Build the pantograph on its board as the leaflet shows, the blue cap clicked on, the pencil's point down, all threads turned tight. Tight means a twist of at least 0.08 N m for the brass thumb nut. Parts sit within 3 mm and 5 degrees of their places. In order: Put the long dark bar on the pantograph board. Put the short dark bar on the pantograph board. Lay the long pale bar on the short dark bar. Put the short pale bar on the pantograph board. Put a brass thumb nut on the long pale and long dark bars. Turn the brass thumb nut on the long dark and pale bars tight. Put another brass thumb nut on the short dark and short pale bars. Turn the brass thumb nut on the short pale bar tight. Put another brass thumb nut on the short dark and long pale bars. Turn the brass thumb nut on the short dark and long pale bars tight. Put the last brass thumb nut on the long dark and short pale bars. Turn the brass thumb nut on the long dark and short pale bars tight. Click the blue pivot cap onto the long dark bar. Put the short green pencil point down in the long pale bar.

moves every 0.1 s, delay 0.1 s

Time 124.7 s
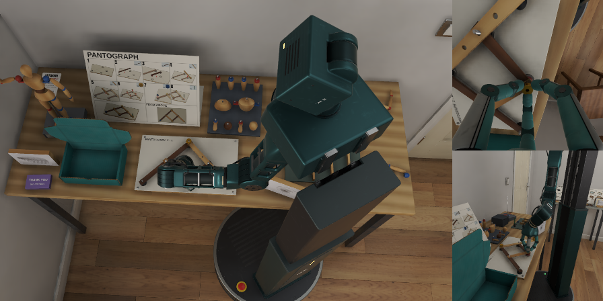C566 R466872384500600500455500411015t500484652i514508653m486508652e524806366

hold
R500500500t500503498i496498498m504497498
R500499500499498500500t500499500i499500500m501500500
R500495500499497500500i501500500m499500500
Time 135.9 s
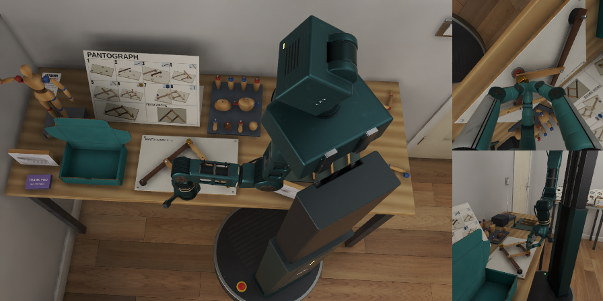C566 R467868383482587546469451581000t500494652i507504654m492504653e538809366

R502501503501441499500m505497497
R501501503501441499500
R500500503501441500500
R500500503500441499500
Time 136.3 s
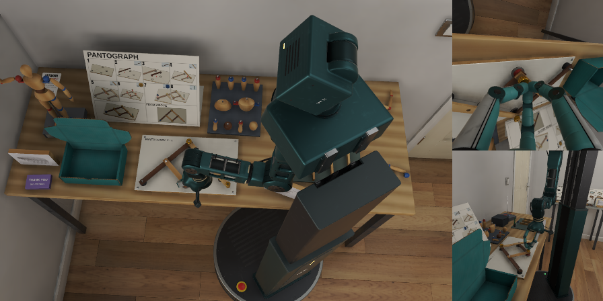C566 R467868384454587518419450531000t500493651i507504653m492504653e544809366

R500500503501441499500
R498500504501441500500
R497500503501440500500
R497500502501440500500
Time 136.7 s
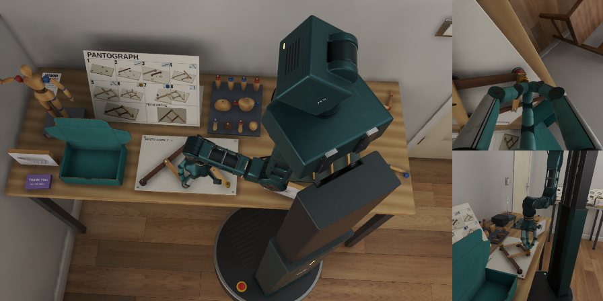C566 R467868384456587478423450461000t500493651i507504653m493504653e540809367

R497500502501441500500i495497497
R497500501501441500500t500501499
R498500501501455500500
R500500500501478500500
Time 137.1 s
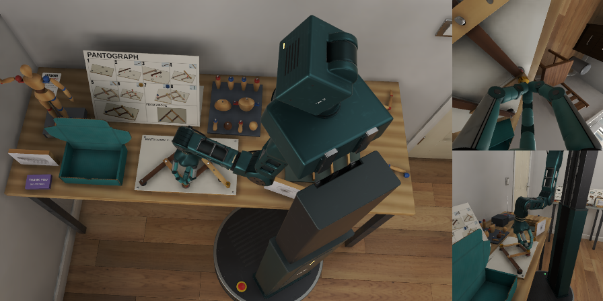C566 R466868384487587452478450416000t500493651i507504653m493504653e531808372

hold
R501500500500500500500
hold
R500500500
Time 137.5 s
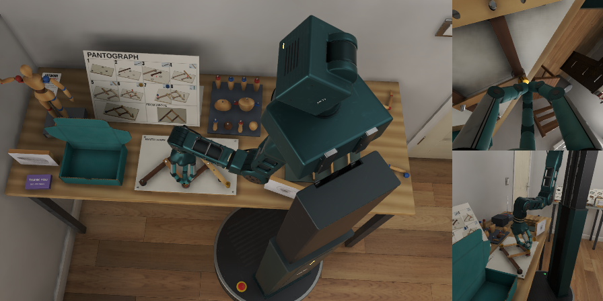C566 R466868384497587451495451413000t500493651i507504653m493504653e528807372

hold
R500504499
R500511500
R501511500500515500500
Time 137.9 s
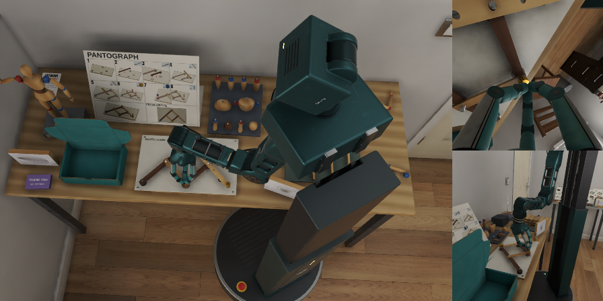C566 R466868384497587451494451413000t500493651i507504653m493504653e528807372

R503507499500537500500i495497497
R504507497500553500500t500503499i490494495m509495495
R503507497500559499500t500505498i487493493m512493493
R502507496499560499500t500506498
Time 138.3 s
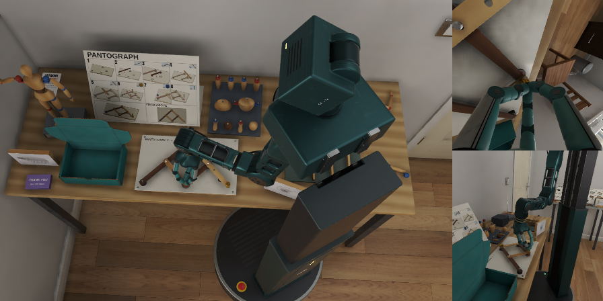C566 R467869384476587457460450423000t500495650i508504653m492504653e534808370

R502507496499560499500i487492492
R501506496499561499500m512493493
R500506496500560499500
R499506496499560499500t500506498i486492492
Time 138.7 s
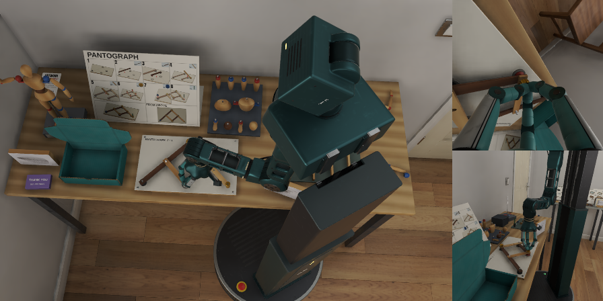C566 R467869384451587488416450480000t500495650i508504653m493504653e542809366

R499507496499560499500
R498507496499560499500t500505498i487493493m511493493
R497507497499559499500t500503499i490494495m508495495
R497507498498559500500
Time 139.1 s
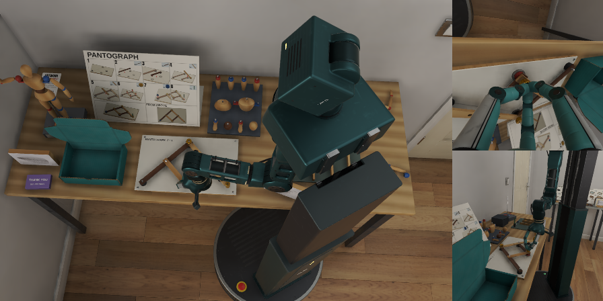C566 R467869383459586529429450549000t500496650i507504653m493504653e543809366

R497507499498560500500
R497507500498560500500
R497507501498560500500
R497507502498559500500i489494494m510494495
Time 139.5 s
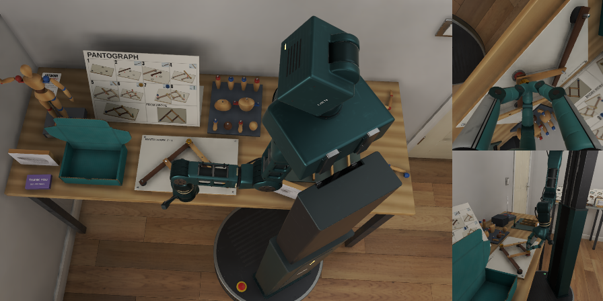C566 R466869383493586550489449586000t500496650i507504653m492504653e533808366

R497507503498559500500t500504498i488493493m511494494
R498507504499560500500t500505498i487493492m512493493
R499507504499560500500t500506498i486492492m513493493
R500507504499560500500
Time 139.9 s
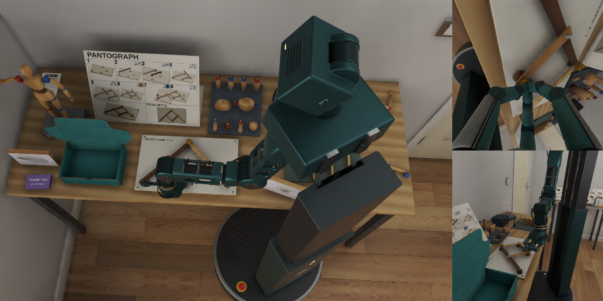C566 R465869383532587538556450566000t500496650i507504653m493504653e522806368

R501507505499559501500
R502503504500545501500t500506497m513493492
R502497502500522500500
R502495499500492500500
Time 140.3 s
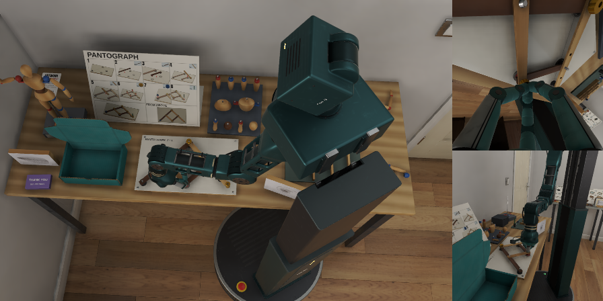C566 R465869384549587505587451509000t500496651i507504653m493504653e517804371

R502496497500464500500
R502498495501447500500
R503499496501442500500
R503500497500441500500
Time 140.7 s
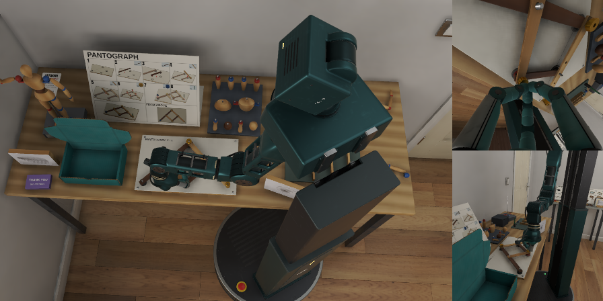C566 R466868384544587523577451540000t500495651i507504653m493504653e520805369

R503501498500441499500
R503500499500441499500
R504500500500441499500t500501500i494496497m505497497
R504500501500441500500
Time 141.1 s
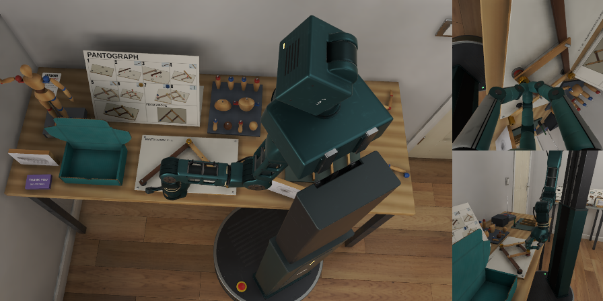C566 R466868383512587548522450584000t500495651i507504653m493504653e529807367

R504501501500441500500t500501499i494497496
R503500502500441500500
R502500502501442499500
R502500503501441499500m505497497
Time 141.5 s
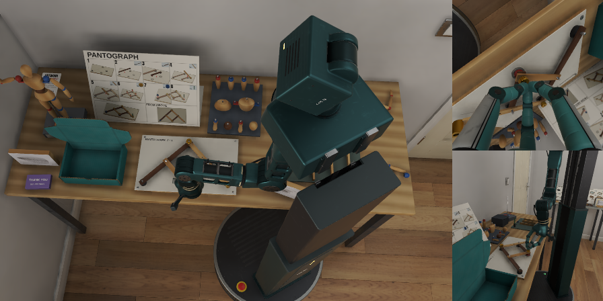C566 R467868383472587541453450573000t500494651i507504653m492504653e540809366

R501501503501441500500
R500500504500441500500t500501499
R500500503501441499500
R499500503501440499500i495497497
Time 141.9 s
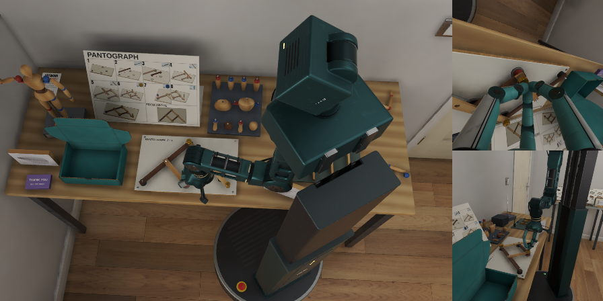C566 R467868384451587508414450514000t500493651i507504653m493504653e544809366

R499501503501440500500
R498500503501441500500
R497500502501441500500
R497500502501441500500
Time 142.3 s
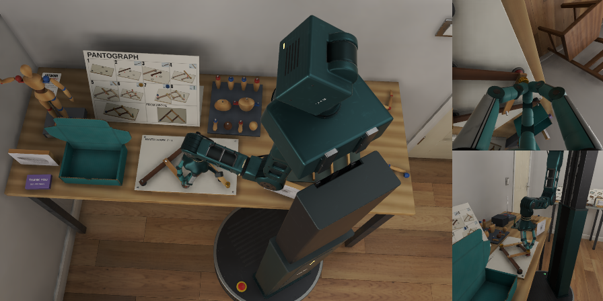C566 R467868384461587469433450445000t500493651i507504653m493504653e538809368

R497500502501441500500
R498500501501455499500
R499500500501478500500
hold
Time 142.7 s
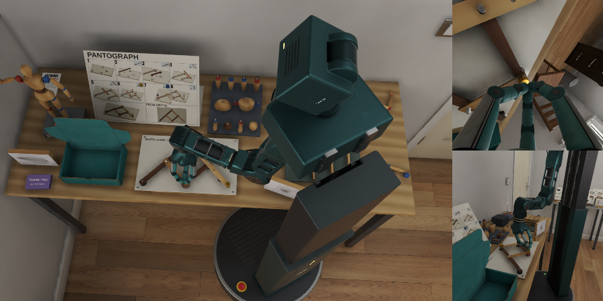C566 R466868385494587451490451414000t500493651i507504653m493504653e529807372

R501500499500500500500
hold
R500500500
hold
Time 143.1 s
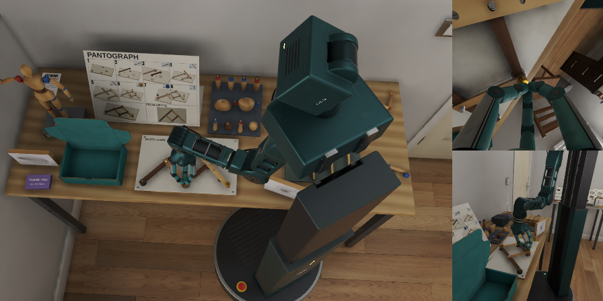C566 R466868384497587451494451413000t500493651i507504653m493504653e528807372

R500504500
R500510500
R501511500500515500500
R503507499500537500500m504497497
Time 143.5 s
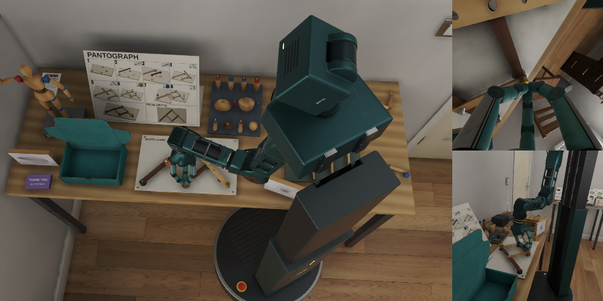C566 R466869385497587451494451413000t500495650i507504653m492504653e528807373

R504506497500553500500t500503499i490494494m509495495
R504506496500559500500t500505498i487493492m512493493
R503506496499560499500
R502506496499560499500t500505498i487492492
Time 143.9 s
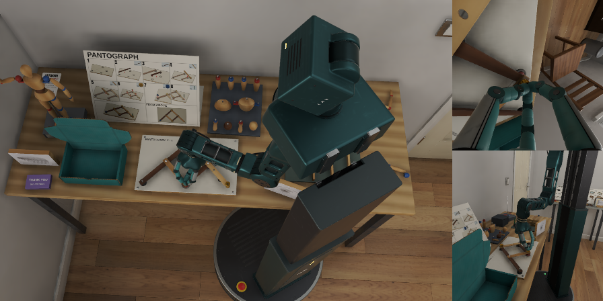C566 R467870384467587463444450433000t500495650i508504653m492504653e536808369

R501506495499560499500m512493493
R501506495499560499500
R500506496498560499500t500506499i486492492m513492493
R499506496498560499500
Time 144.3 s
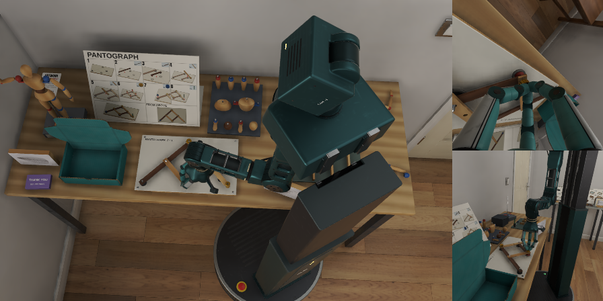C566 R467870384450586500414450497000t500495650i507504653m492504652e544809366

R498506496498559499500t500506498
R497506497498559499500
R497506498498559500500
R497507499498559500500
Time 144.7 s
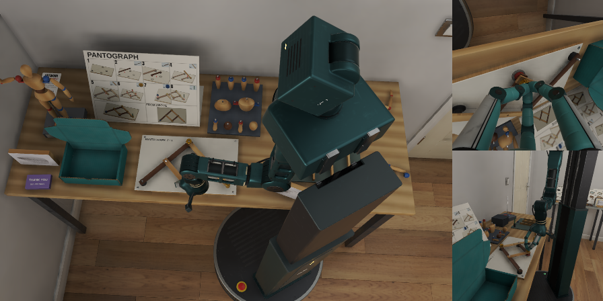C566 R466870383466586537440450562000t500496650i507504654m493504653e541809366

R497507499498560500500
R497507500498560500500
R497507501498559500500
R497507502498559500500
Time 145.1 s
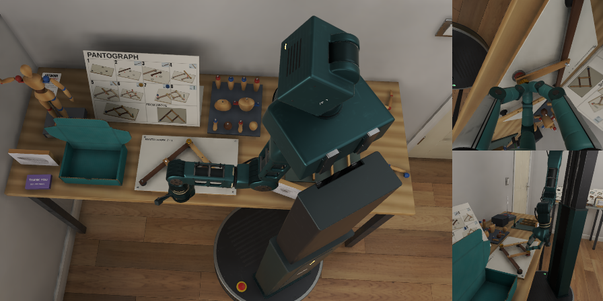C566 R466870383503586550507450586000t500496650i507504653m493504653e530808366

R498507503499560500500
R498507503499560501500
R499507504499560501500t500504498i488493493m511494494
R500507504499560501500t500503499i490494494m509495495
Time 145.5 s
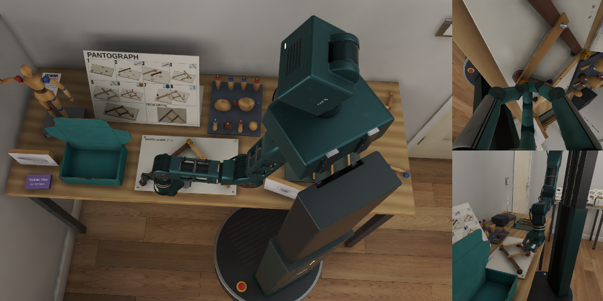C566 R465870384539587531568450553000t500496650i507504653m493504653e520805368

R501503503499545501500t500504499i489494494m510494495
R501497501500523501500i488493493m511493494
R501494499t500506498i487492492m513493493
Rt500507496i486492491m513493491
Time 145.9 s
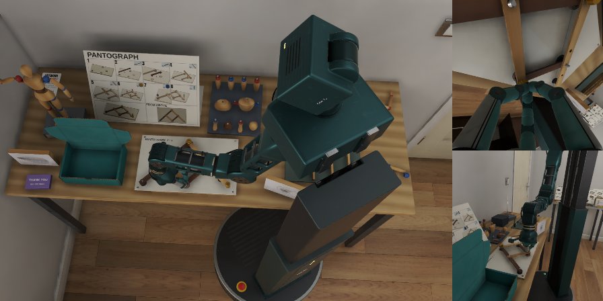C566 R465869384549587502587451504000t500495651i507504654m493504653e517804371

hold
Rm513493492
hold
R500500500499489505500t500505498i489494493m510494494
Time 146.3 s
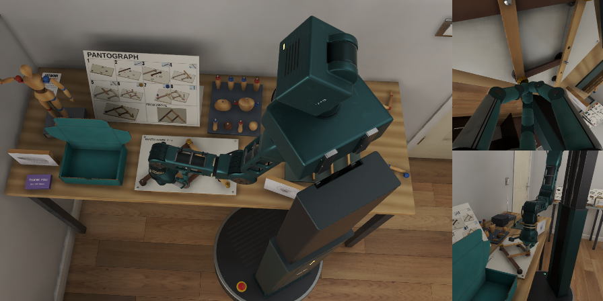C566 R466868384549587502587451504000t500495651i507504653m493504653e518804371

R502499499497471514500t500496500i498499497m501499497
R504498498494459521500t500487501i508505499m492505499
R506497499490455523500t500485501i511506499m489506499
R505497501487455520500
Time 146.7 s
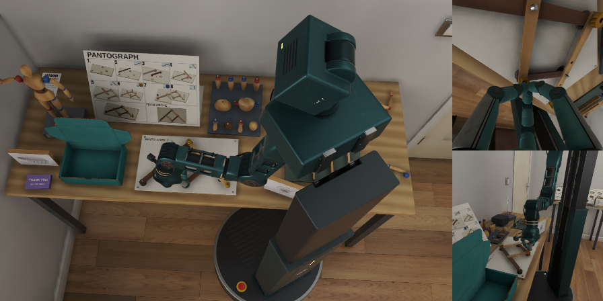C566 R465868384531594512587467535002t500491651i508505652m492505652e528807369

R503499503484454518500m494503501
R500503503487465513500
R498508501493483506500
R499511500498496501500
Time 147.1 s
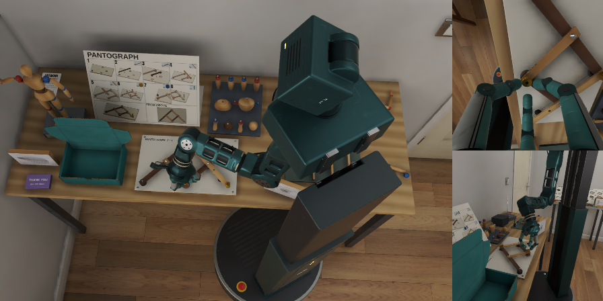C566 R466867384501600502556498583024t500479652i518510652m482510652e536808370

R500511499
R501508500
R500505500
hold
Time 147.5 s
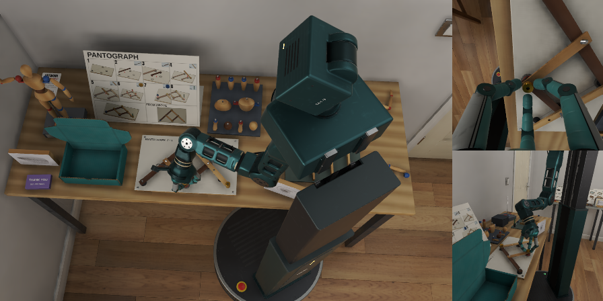C566 R466872384500600500553500585025t500479652i518510652m482510652e535808370

hold
hold
hold
R500501500t500503500i497498500m503498500
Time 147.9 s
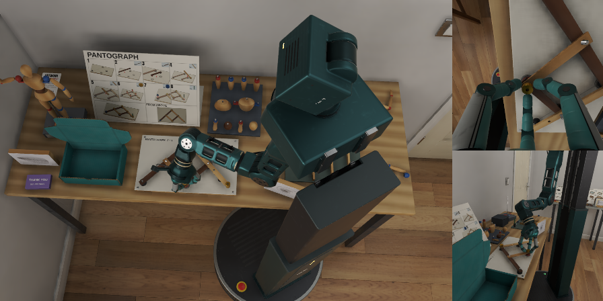C566 R466872384500600500553500585025t500479652i518510652m482510652e535808370

Rt500505500i496498500m504497500
Ri496498500
R500501500500501500500t500505500i496498500m505497500
R500501500500510500500t500499500i498499500m501500500
